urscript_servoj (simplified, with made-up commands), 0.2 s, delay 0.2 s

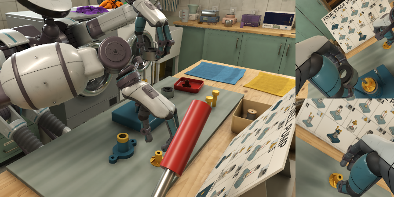R joints 133 63 -83 103 -115 78 -125, 824 -371 986, 4 0 -100, 97 -23 3, 38, tips 21 29 153, 34 87 154, 9 88 154. L joints 150 19 -81 98 81 -88 65, 714 -133 1161, 0 0 -100, -97 25 0, 50, tips 21 -22 153, 33 -93 155, 9 -92 154. Torso joints 270. Camera 989 -890 1374, -32 84 -44, 93 36 1
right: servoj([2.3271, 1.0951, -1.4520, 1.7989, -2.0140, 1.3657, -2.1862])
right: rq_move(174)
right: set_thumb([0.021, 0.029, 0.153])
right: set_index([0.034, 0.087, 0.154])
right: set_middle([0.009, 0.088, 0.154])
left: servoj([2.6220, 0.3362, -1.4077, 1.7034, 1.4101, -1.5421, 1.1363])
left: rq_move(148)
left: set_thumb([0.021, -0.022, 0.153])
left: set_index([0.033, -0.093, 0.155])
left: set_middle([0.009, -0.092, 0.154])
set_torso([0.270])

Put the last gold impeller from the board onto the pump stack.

right: servoj([2.3208, 1.0987, -1.4548, 1.7984, -2.0215, 1.3544, -2.1859])
right: rq_move(173)
right: set_thumb([0.021, 0.028, 0.153])
left: servoj([2.6244, 0.2971, -1.4118, 1.7082, 1.4054, -1.5436, 1.1806])
left: rq_move(180)
left: set_thumb([0.023, -0.048, 0.148])
left: set_index([0.031, -0.078, 0.152])
left: set_middle([0.008, -0.080, 0.151])
